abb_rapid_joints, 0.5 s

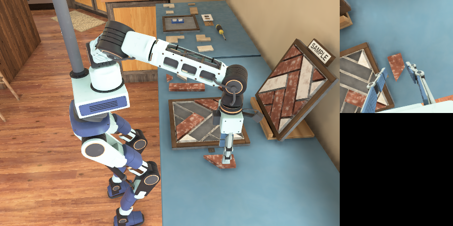R joints -91 -57 -124 72 -46 74 -13, 337 -521 924, 1 1 -100, -35 -94 -1, 64. Torso joints 320. Base. Camera -28 -1061 1609, 24 74 -63, 94 -33 -3
MoveAbsJ [-91.1,-56.9,-123.9,71.6,-45.5,74.3,-13.5], vmax, fine, tool0;
g_MoveTo 64.3;
Set_torso [320.4];
Set_base [0.0,0.0,0.0];

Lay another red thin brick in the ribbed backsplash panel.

MoveAbsJ [-91.3,-57.4,-124.3,71.8,-46.2,73.7,-13.6], vmax, fine, tool0;
Set_base [0.0,-0.2,0.0];
